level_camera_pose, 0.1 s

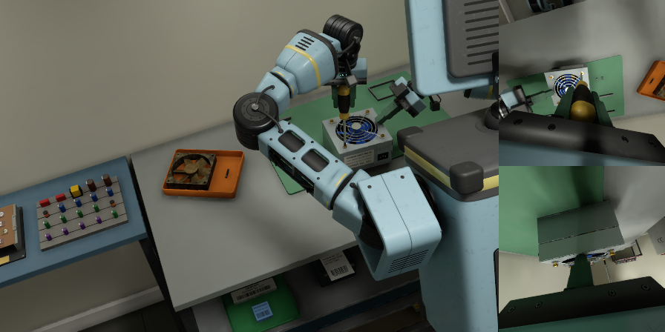R 232 1122 1232, -78 59 -20, 24 0 -97, 0. L 120 968 1142, 0 100 1, -99 0 12, 31. Base. Camera 1235, -9 71 69, 99 13 0
R558780558422559480524500403000 L530742535500600501401500512031 B500500500

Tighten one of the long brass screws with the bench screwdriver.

R558782558423561480524499403000 L530742536500600500404500471000
